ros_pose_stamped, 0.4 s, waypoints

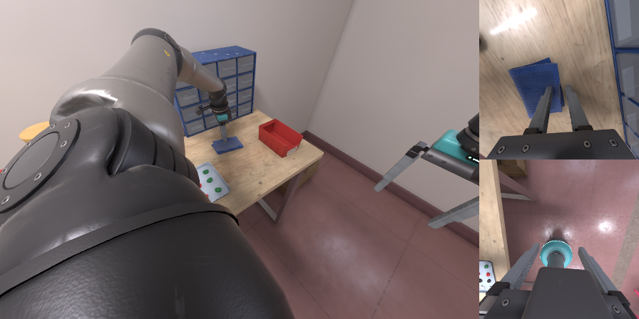R 401 5 989, 0 0 -100, 0 -100 0, 80. L 334 580 801, 5 1 -100, 29 96 3, 27. Camera 56 65 1263, 40 56 -72, 82 -58 0
right_pose: {position: {x: 0.4010, y: 0.0048, z: 0.9885}, orientation: {x: -1.000, y: 0.000, z: 0.000, w: 0.000}}
right_gripper: {position: 0.0800}
left_pose: {position: {x: 0.3338, y: 0.5802, z: 0.8012}, orientation: {x: 0.146, y: 0.989, z: 0.009, w: 0.026}}
left_gripper: {position: 0.0268}

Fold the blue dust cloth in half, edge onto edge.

right_pose: {position: {x: 0.4009, y: 0.0048, z: 0.9886}, orientation: {x: -1.000, y: 0.000, z: 0.000, w: 0.000}}
left_pose: {position: {x: 0.3335, y: 0.5803, z: 0.8009}, orientation: {x: 0.146, y: 0.989, z: 0.010, w: 0.026}}
left_gripper: {position: 0.0004}
